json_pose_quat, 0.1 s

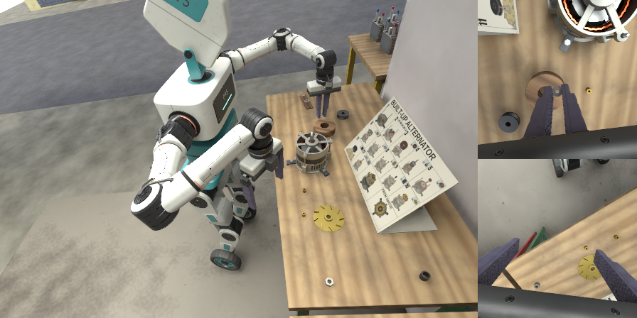R 359 -299 248, 0 0 -100, 40 91 0, 128. L 484 234 142, 0 0 -100, -92 -39 0, 16. Base. Camera 521 -756 887, -32 63 -71, 94 29 -16
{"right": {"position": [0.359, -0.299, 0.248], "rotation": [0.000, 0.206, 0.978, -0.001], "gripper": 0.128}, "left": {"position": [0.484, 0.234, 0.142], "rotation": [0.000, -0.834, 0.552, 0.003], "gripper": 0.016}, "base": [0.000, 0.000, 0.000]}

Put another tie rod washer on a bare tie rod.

{"right": {"rotation": [0.000, 0.206, 0.978, 0.000]}, "left": {"position": [0.501, 0.184, 0.151], "rotation": [0.002, -0.834, 0.552, -0.001], "gripper": 0.000}}
